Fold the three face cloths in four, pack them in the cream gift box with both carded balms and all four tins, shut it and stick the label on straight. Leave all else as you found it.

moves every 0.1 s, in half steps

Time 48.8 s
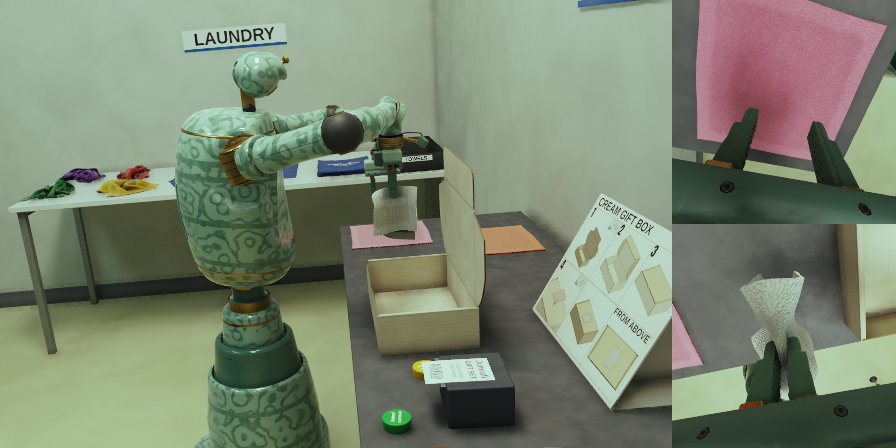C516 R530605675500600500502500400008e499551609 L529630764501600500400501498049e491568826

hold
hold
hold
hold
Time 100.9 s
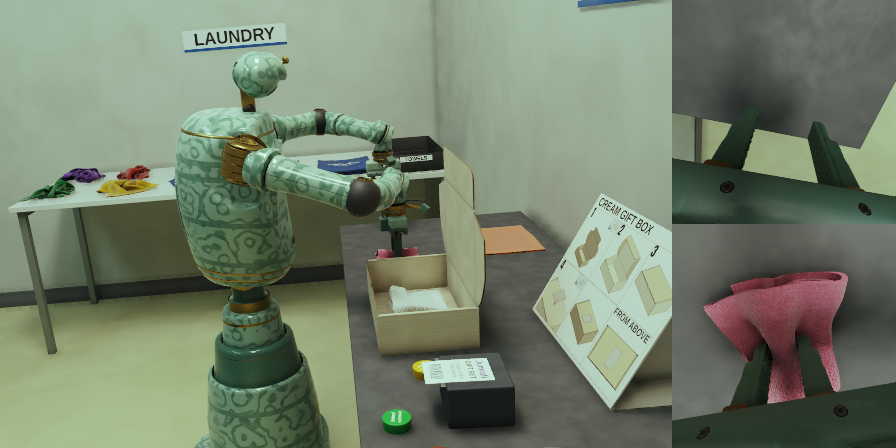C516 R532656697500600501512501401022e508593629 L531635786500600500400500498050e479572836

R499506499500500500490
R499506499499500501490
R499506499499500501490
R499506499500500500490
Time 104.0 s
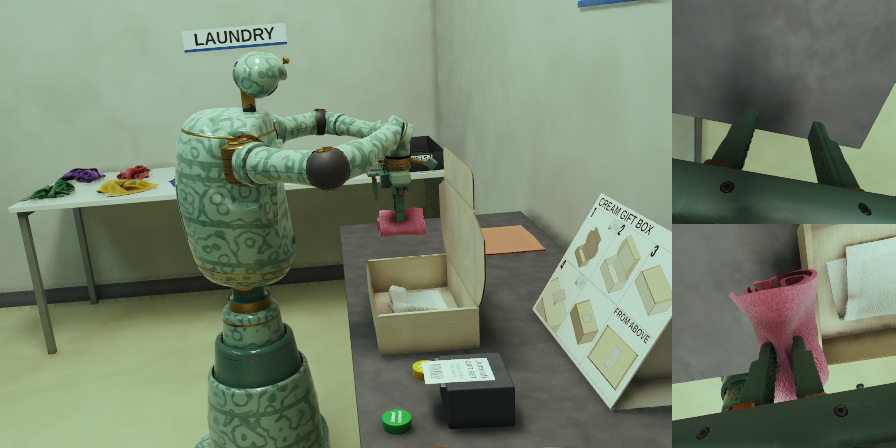C516 R532615652499600501507501400017e489568594 L531635786500600500400500498050e479572836

R502500411500504500500
R502498411
R504498410497504500500
R504498410
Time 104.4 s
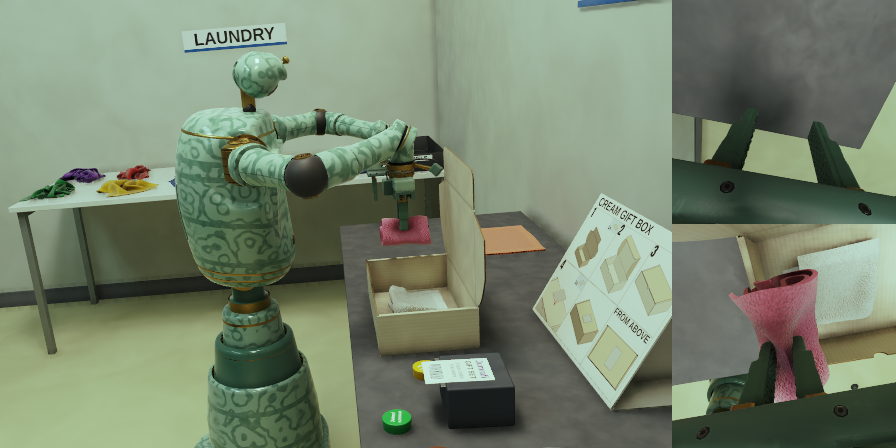C516 R533615633499600500505500400017e478569586 L531635786500600500400500498050e479572836

R504500412500504500500
R504502415500504500500
R504504415
R505506414
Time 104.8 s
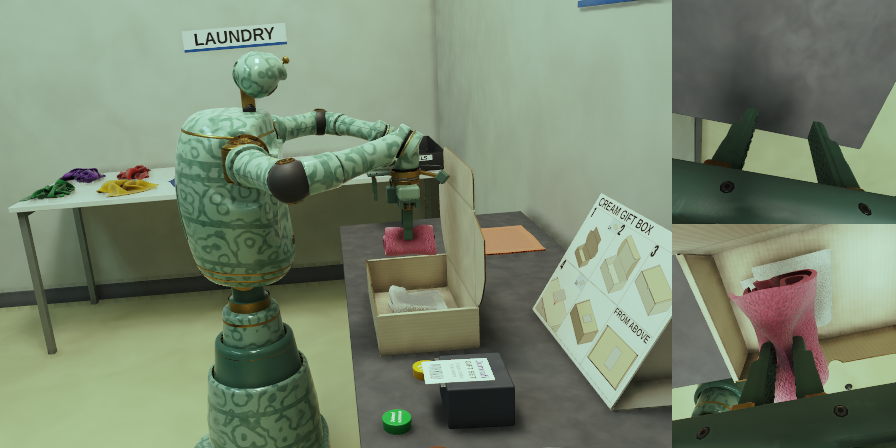C516 R534616614499600500504500400017e470570581 L531635786500600500400500498050e479572836

R505508414
R504512415
R503514421500504500500
R504518431
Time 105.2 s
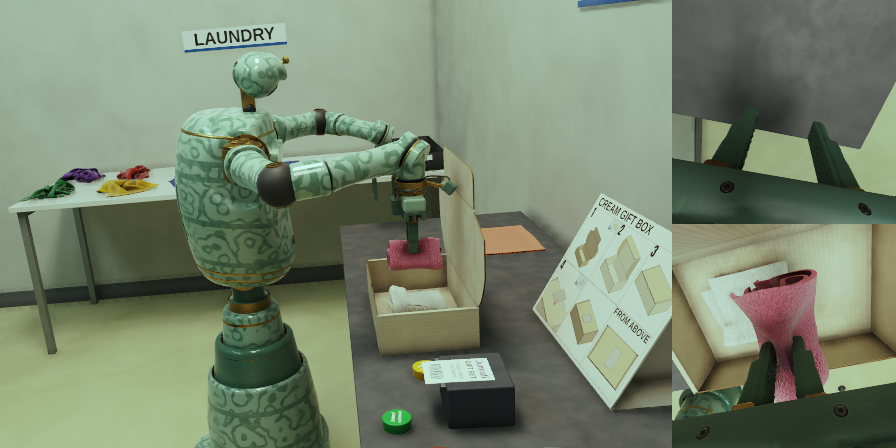C516 R535618596499600501503501400017e465571579 L531635786500600500400500498050e479572836

R505518438
R504518448
R500520456499502499500
R501526466
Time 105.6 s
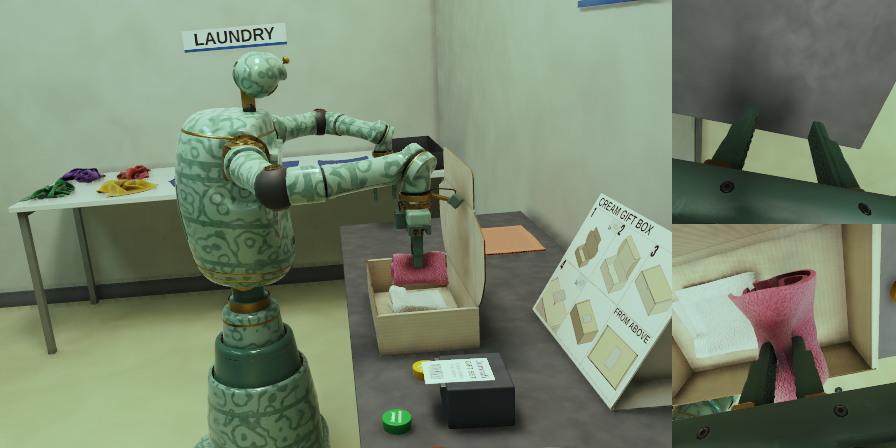C516 R536623585499600500502501400017e463572579 L531635786500600500400500498050e479572836

R501534472
R501542477
R501550480
R499556484
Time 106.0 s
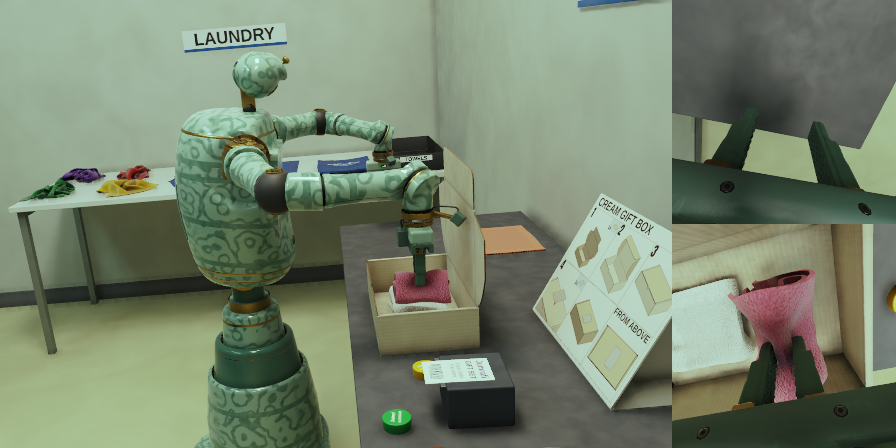C516 R536632579499600500502500400017e463574579 L531635786500600500400500498050e479572836

R499556487
R499536493
hold
hold
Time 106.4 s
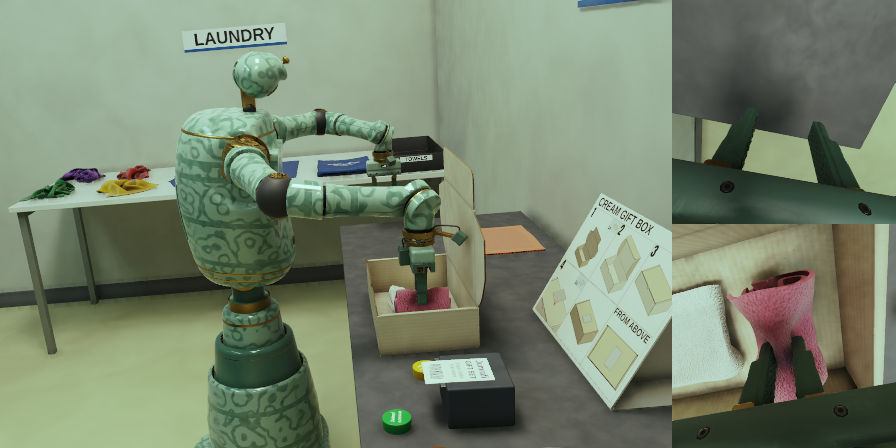C516 R536640578499600500502500400017e464576579 L531635786500600500400500498050e479572836

hold
R500498500
hold
R500502503500502500500
R500508508
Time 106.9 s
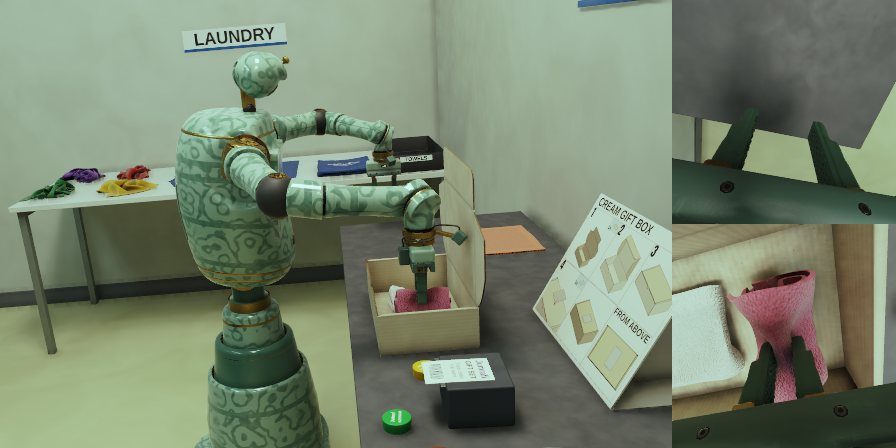C516 R536640578500600500502500400017e464576579 L531635786500600500400500498050e479572836

R498512513
R498514513
R498516510
R500520508
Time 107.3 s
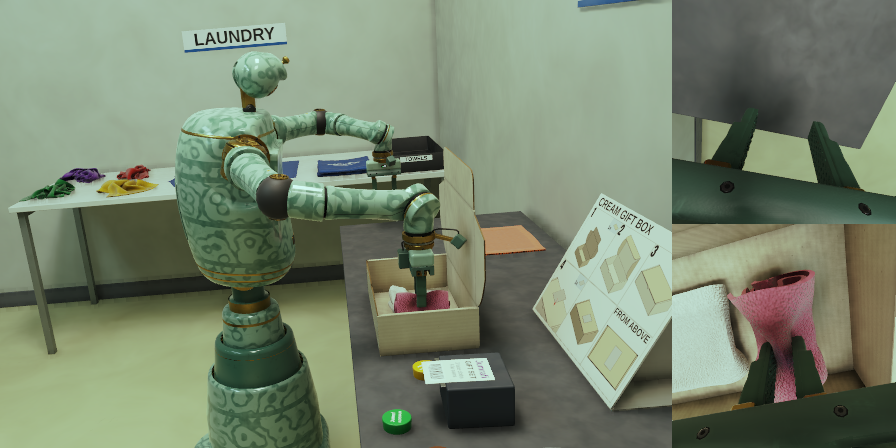C516 R536643580499600500502500400017e464577579 L531635786500600500400500498050e479572836

R500522506501502499500
R500522503
R499520499
R499520496
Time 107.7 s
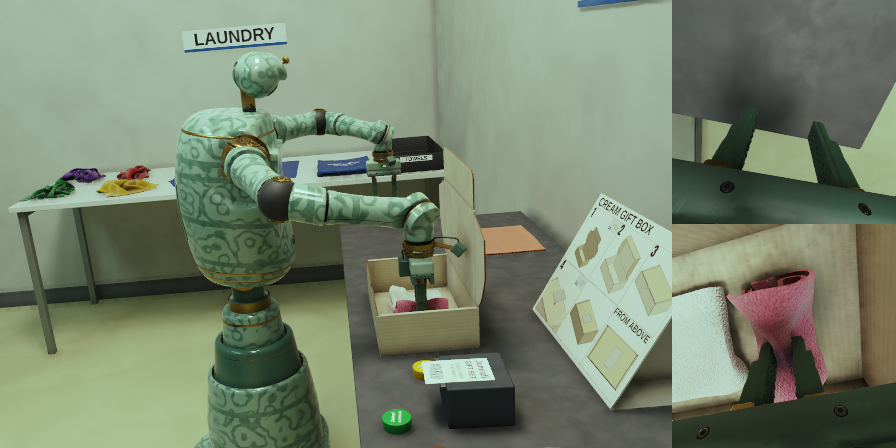C516 R536648581500600500501500400017e464578580 L531635786500600500400500498050e479572836

R500520494
R499518493
R499516490
R499514487
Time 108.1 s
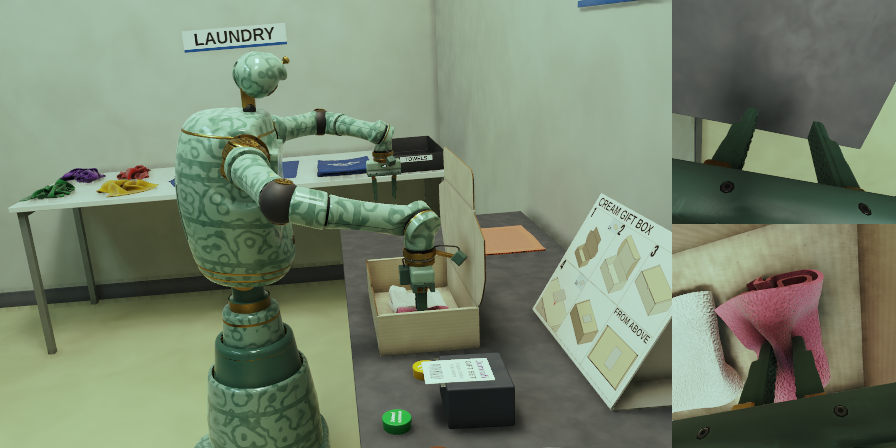C516 R536652579500600500501500400017e465580580 L531635786500600500400500498050e479572836

R500512492
R499506496
hold
hold
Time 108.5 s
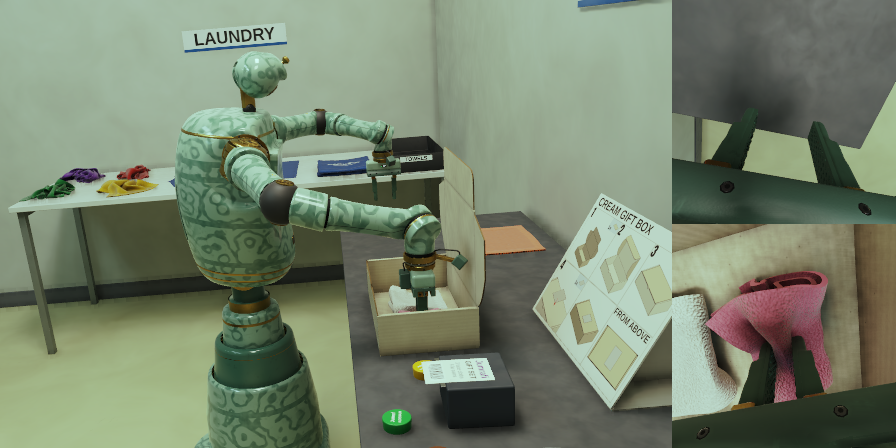C516 R536653578500600501501501400017e465580580 L531635787500600500400500498050e479572836

hold
hold
hold
R499502499
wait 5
R500502500500500500510
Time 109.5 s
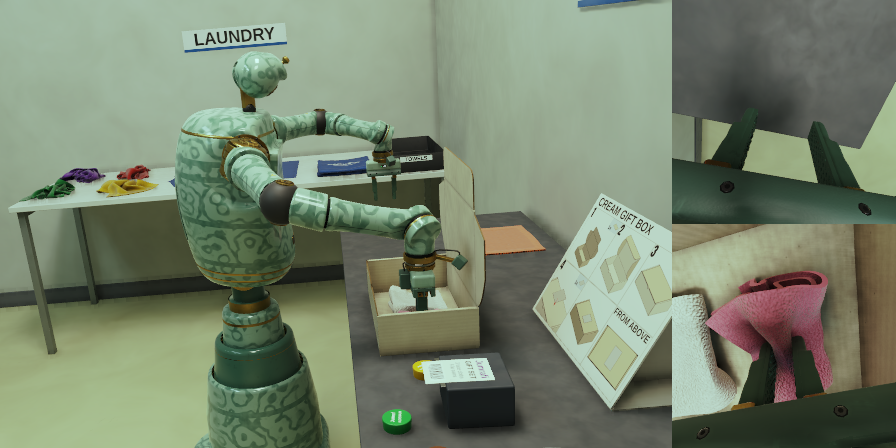C516 R536653578500600501501501400023e465580580 L531635786500600500400500498050e479572836

R500502500500500500505
hold
hold
R499502499499500501507
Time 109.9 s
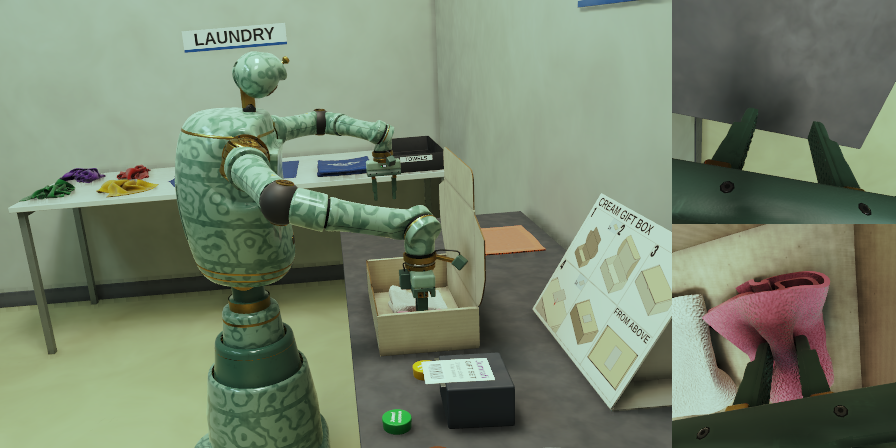C516 R536653578500600501501501400024e465580580 L531635786500600500400500498050e479572836

hold
R500500500500500500500
hold
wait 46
R500502500500500500508
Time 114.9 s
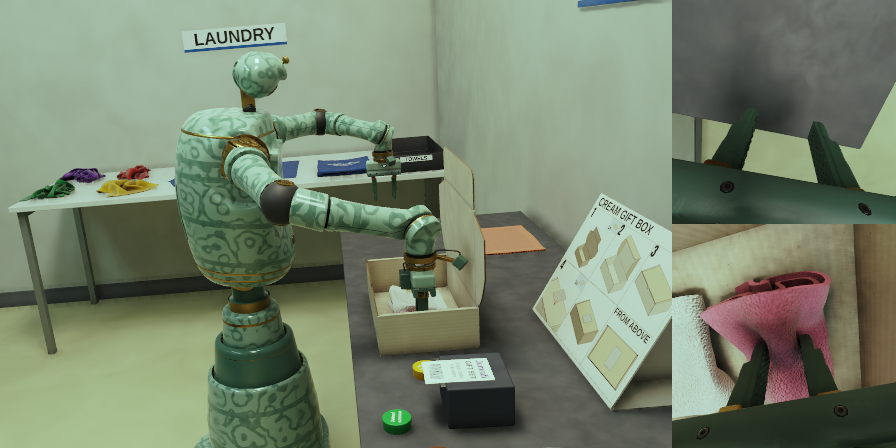C516 R536653578500600500501500400031e466580580 L531635786500600500400500498050e479572836

hold
hold
R497500500
hold
hold
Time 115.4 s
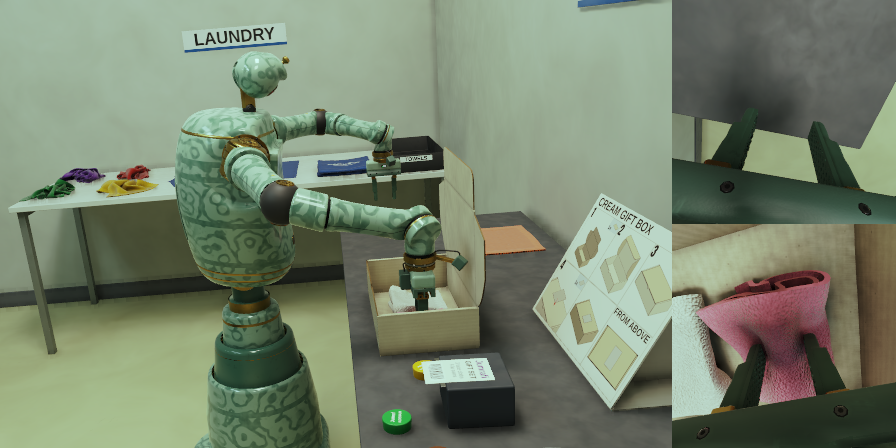C516 R536654578500600500501500400038e465580580 L531635786500600500400500498050e479572836

R500500500500500500497
R500500500500500500496
hold
R500500500500500500503
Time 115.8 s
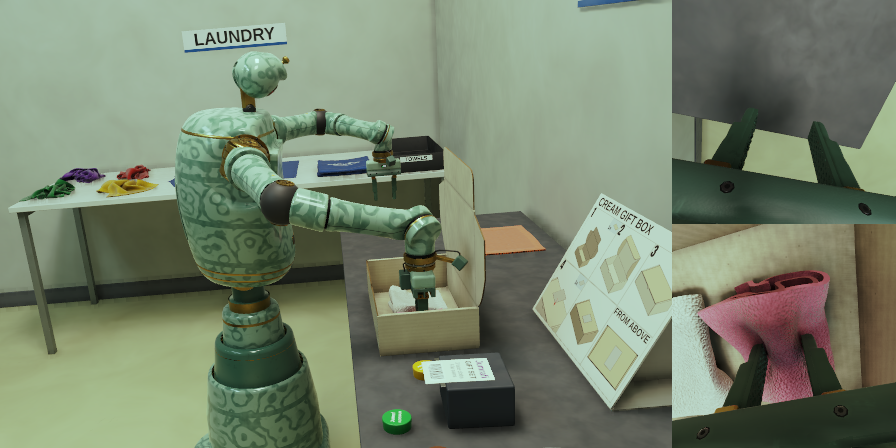C516 R536654578500600500501500400035e465580580 L531635786500600500400500498050e479572836

R500500500500500500511
hold
R499502499
hold
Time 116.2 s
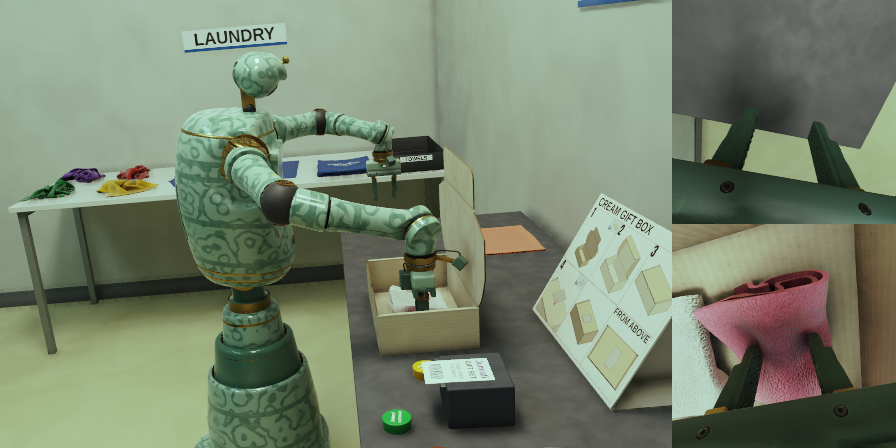C516 R536654578500600501501501400046e466580580 L531635786500600500400500498050e479572836

R500502500500500500508
hold
hold
R499502501
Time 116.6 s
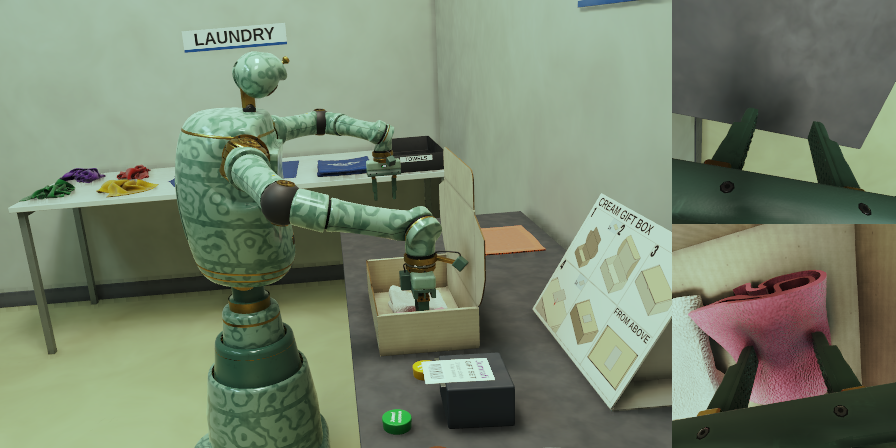C516 R536654578500600501501501400054e466581580 L531635786500600500400500498050e479572836

R499502501500500500508
hold
hold
R500500500
R500502500499500499504
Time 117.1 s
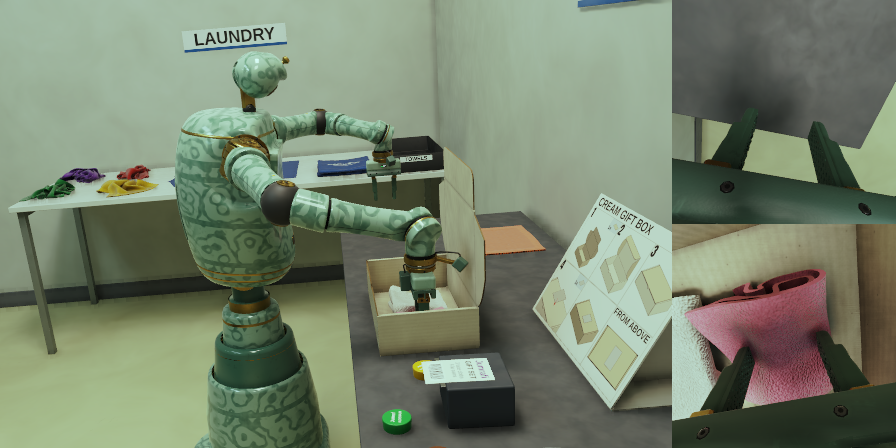C516 R536654578500600500501500400066e466581580 L531635786500600500400500498050e479572836

hold
R499500499500500500500
hold
hold
hold
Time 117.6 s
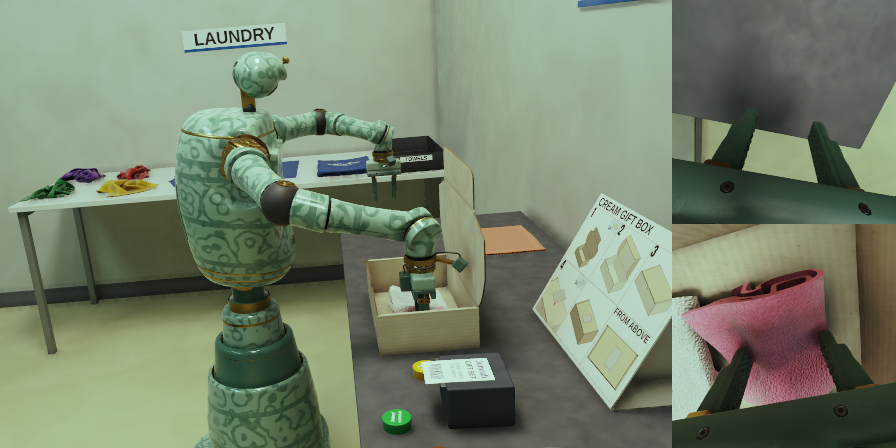C516 R536655578500600500501500400066e466581580 L531635786500600500400500498050e479572836

R499476501
R499452501
R499440501
R498438504500498500497
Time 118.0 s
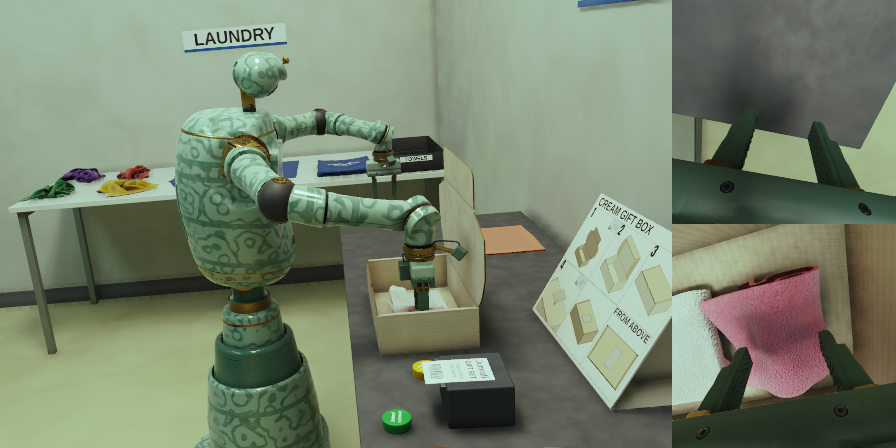C516 R536647578500600500501500400066e464578580 L531635786500600500400500498050e479572836

R497438511500486500500
R495438521500472500495
R490440536500466500500
R486446553501466501500
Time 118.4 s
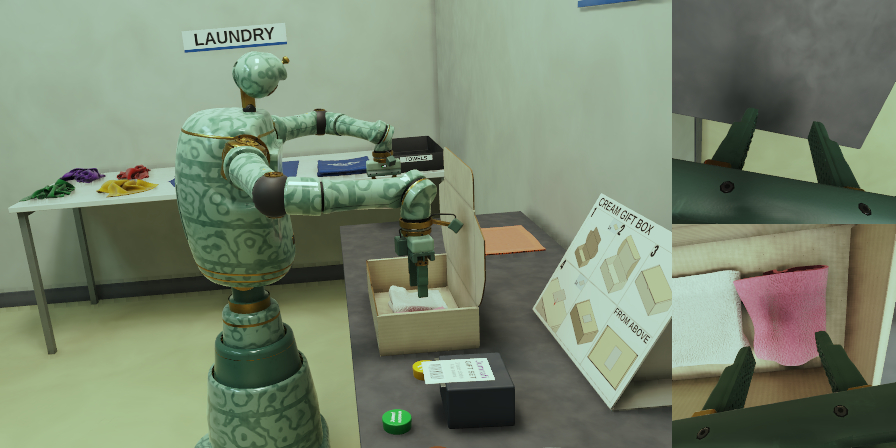C516 R535634583500600500518500402060e462575578 L531635786500600500400500498050e479572836

R485452563501468501500
R483460567500472500496
R483470567500474500500
R483478562501478501500
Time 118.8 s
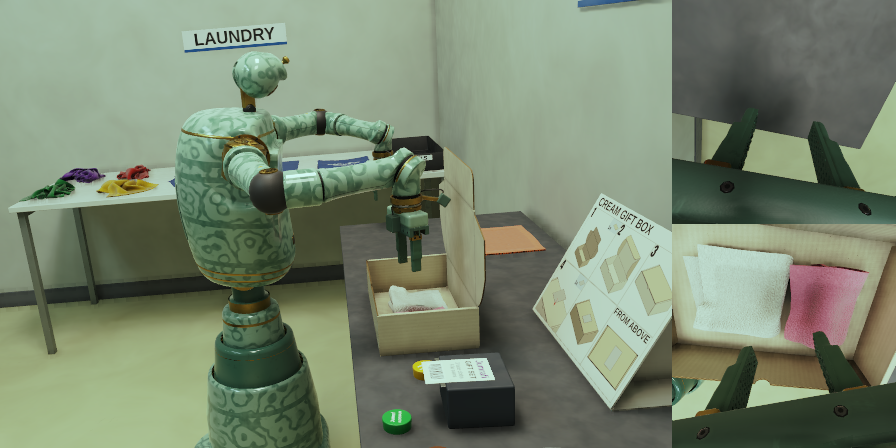C516 R532625597501600500538500408056e461573578 L531635786500600500400500498050e479572836

R490488539501488501500
hold
hold
R499498499500500500500
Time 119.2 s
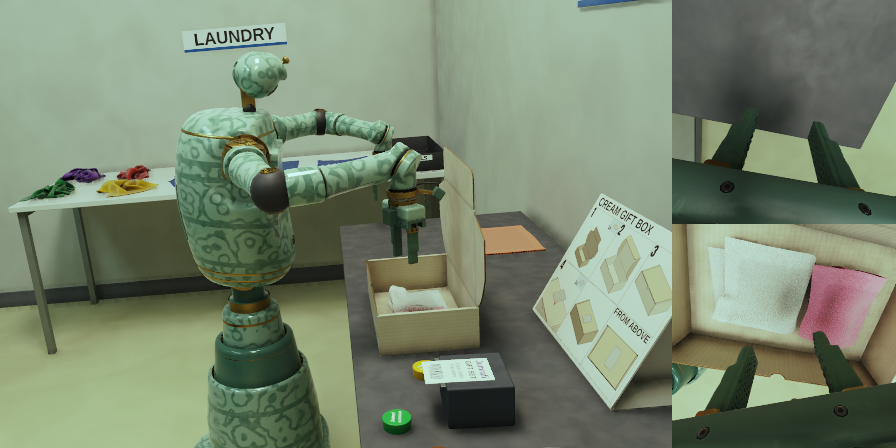C516 R531624601500600500543500410056e461573578 L531635786500600500400500498050e479572836

hold
R500498503500498500500
R501500510500490500500
R499502517500482500497
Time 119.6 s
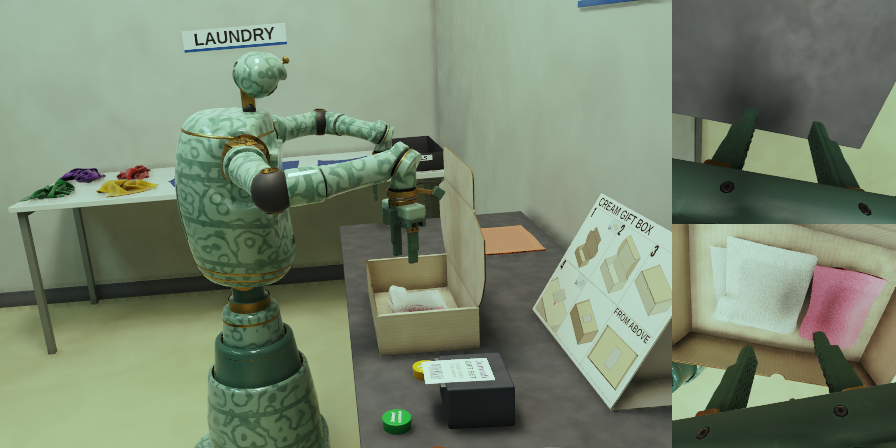C516 R531623602500600500546500411056e462573578 L531635786500600500400500498050e479572836

R499502523500478500500
R499500525500476500500
R499502525500472500500
R499504525500470500500
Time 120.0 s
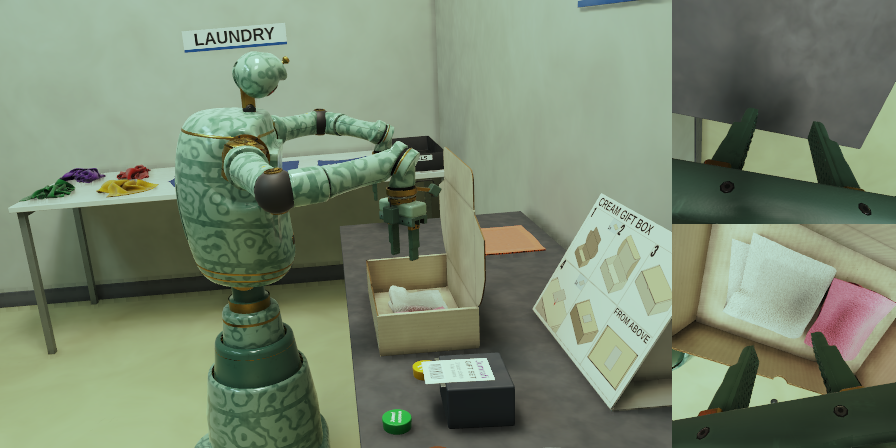C516 R531624607500600500561500421053e464574579 L531635786500600500400500498050e479572836

R497504527501470501500
R499506528501468501497
R499508528500466500500
R499510528501464499500
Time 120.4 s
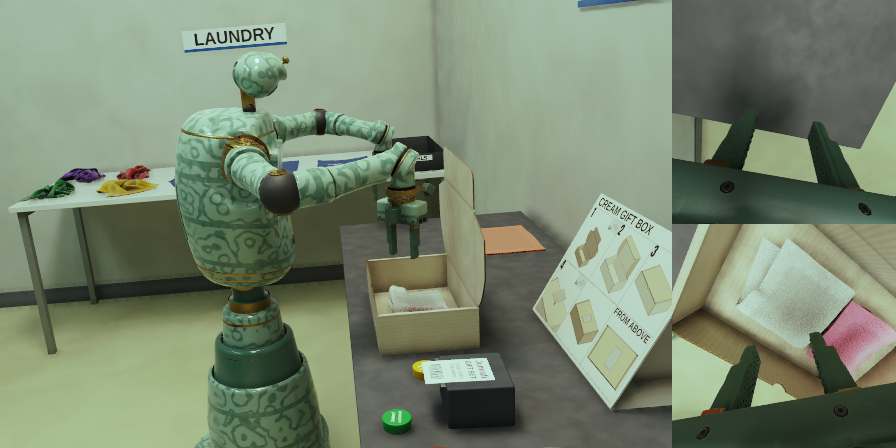C516 R531625613500600500578500438050e466575580 L531635786500600500400500498050e479572836

R497510527501464499500
R499512525500464500500
R499514523500464500500
R499516523500464500497
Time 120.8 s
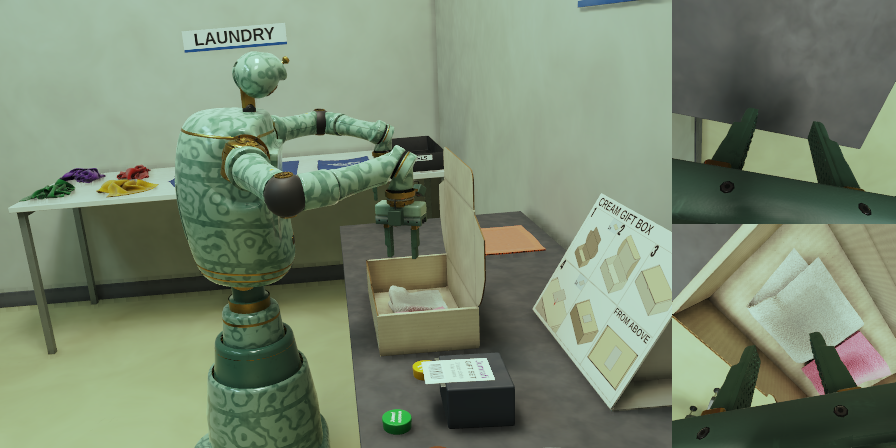C516 R531628619500600500592500461050e468577581 L531635786500600500400500498050e479572836

R498516521500466500500
R498518518500468500500e510502505
R499520517500472500500
R499526514500474500500
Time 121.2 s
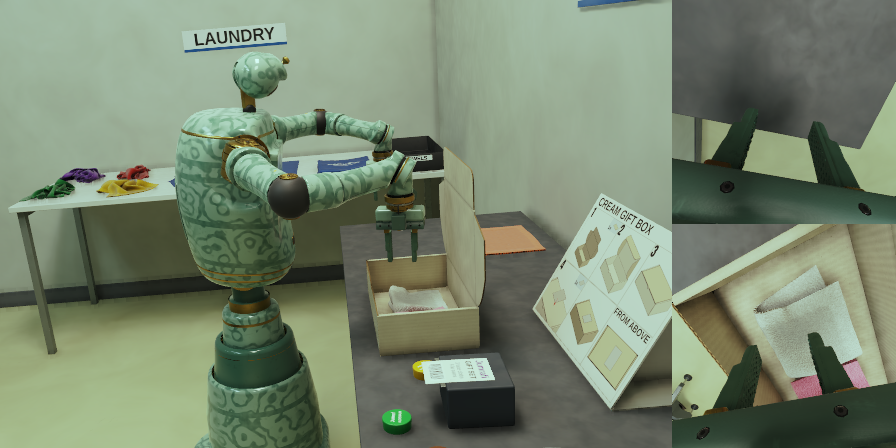C516 R530632623500600500599500483047e470578582 L531635786500600500400500498050e479572836

R498538513501478501500
R497546511500482500500
R500550511501484499500
R500548508501484499500
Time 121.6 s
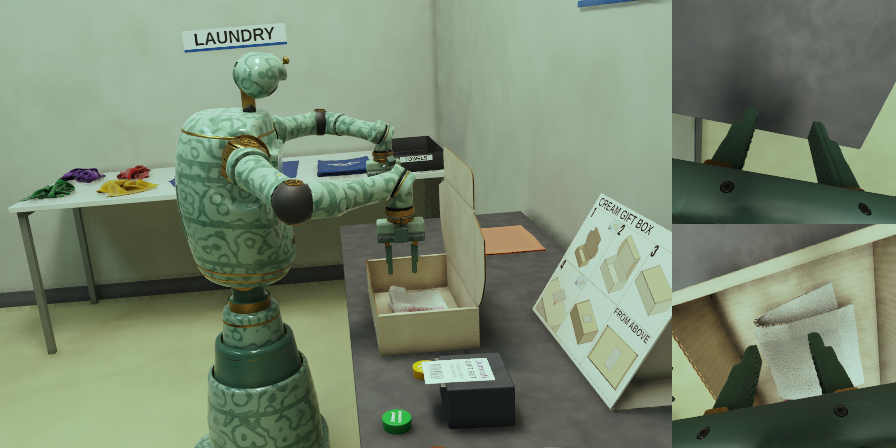C516 R530642625500600500600500498047e471582583 L531635786500600500400500498050e479572836

R498532504
hold
R499500501500500500500
hold
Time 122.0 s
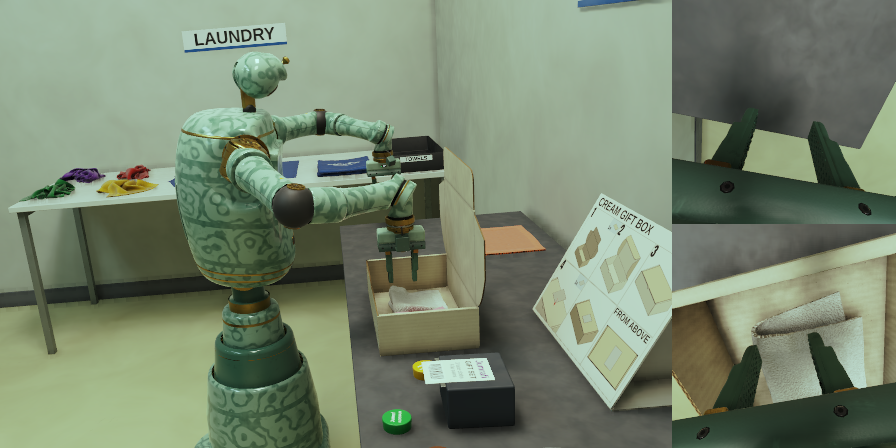C516 R530646626500600500600500502047e471583583 L531635786500600500400500498050e479572836

R500500500
R499510499
R499522499
R501528499
